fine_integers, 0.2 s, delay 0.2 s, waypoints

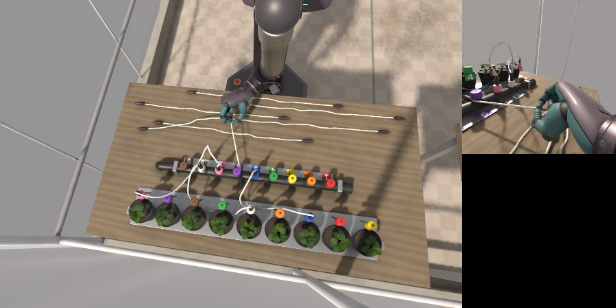R 486 -109 56, 68 -18 -71, 23 -87 44, 0, tips 19 35 107, 20 48 107, 7 45 62, -10 43 56, -22 42 51. Base. Camera 865 16 909, -30 -11 -95, -15 99 -7
48571,-10899,5552,25755,5460,9614,0,1876,3508,10684,1968,4776,10734,662,4521,6247,-1043,4263,5576,-2175,4159,5096,0,0,0

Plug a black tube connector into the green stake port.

44059,-11798,3961,25761,5313,9575,73,1865,4744,10036,2168,3876,10034,658,4445,6316,-1076,4260,5560,-2131,4155,5101,-20,-5,-13
